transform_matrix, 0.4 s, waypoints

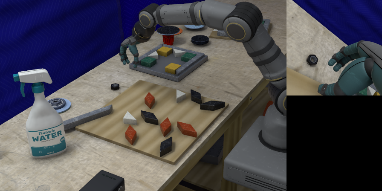R 602 32 120, -3 1 -100, 97 -26 -3, 35, tips 12 16 105, 20 63 105, 5 63 105. Base. Camera -256 1203 802, 50 -72 -49, -83 -55 -4
matrix: 0.258 0.966 -0.026 0.602 0.966 -0.257 0.013 0.032 0.005 -0.029 -1.000 0.120; gripper: 0.035; thumb: 0.012 0.016 0.105; index: 0.020 0.063 0.105; middle: 0.005 0.063 0.105
base: 0.000 0.000 0.000

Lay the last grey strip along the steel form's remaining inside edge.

matrix: 0.357 0.934 0.016 0.608 0.934 -0.357 -0.003 0.190 0.003 0.016 -1.000 0.101; thumb: 0.013 0.016 0.104
